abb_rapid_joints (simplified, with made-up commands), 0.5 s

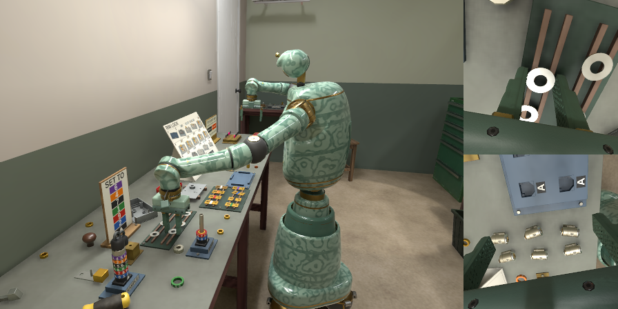R joints 132 82 -111 119 -122 118 -99, 399 -399 198, 1 0 -100, -100 -10 -1, 110. L joints 66 64 -51 40 107 -101 93, 464 672 21, 0 -1 -100, 100 1 0, 30. Torso joints 265. Base. Camera 68 1474 558, 23 -93 -30, -97 -24 0
T_ROB_R: MoveAbsJ [132.0,82.3,-111.3,119.4,-121.8,118.4,-98.7], v10, fine, tool0;
T_ROB_R: g_MoveTo 110.0;
T_ROB_L: MoveAbsJ [66.0,64.1,-50.5,39.8,106.6,-100.8,93.2], v10, fine, tool0;
T_ROB_L: g_MoveTo 29.8;
Set_torso [264.6];
Set_base [0.0,0.0,0.0];

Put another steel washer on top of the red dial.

T_ROB_L: MoveAbsJ [68.5,66.3,-50.0,43.6,108.5,-106.4,97.5], v40, fine, tool0;
T_ROB_L: g_MoveTo 26.6;
Set_base [0.0,0.1,0.0];
